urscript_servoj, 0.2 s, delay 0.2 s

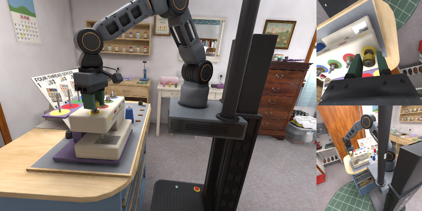R joints -41 30 95 -1 56 -130, 428 288 236, 0 0 -100, 15 99 0, 37. Torso joints 579. Base. Camera 179 744 406, 8 -94 -33, -99 -10 5
servoj([-0.7079, 0.5210, 1.6536, -0.0222, 0.9821, -2.2699])
rq_move(155)
set_torso([0.579])
set_base([0.000, 0.000, 0.0000])

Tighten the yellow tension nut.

servoj([-0.7079, 0.5255, 1.6473, -0.0230, 0.9893, -2.8913])
rq_move(212)
